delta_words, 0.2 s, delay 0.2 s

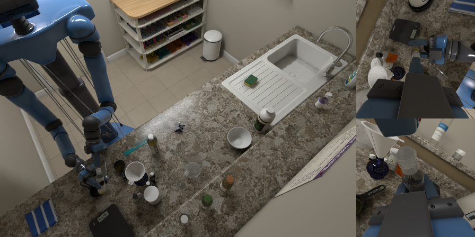R -451 1068 249, 83 11 -55, -38 -60 -70, 41. L -458 975 326, -3 77 -64, -76 40 51, 0. Base. Camera 1215, -4 86 52, 100 4 0

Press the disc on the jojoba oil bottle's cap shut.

R up 1 away 1 close 5 L right 2 down 10 near 6 tipaway 0 open 1
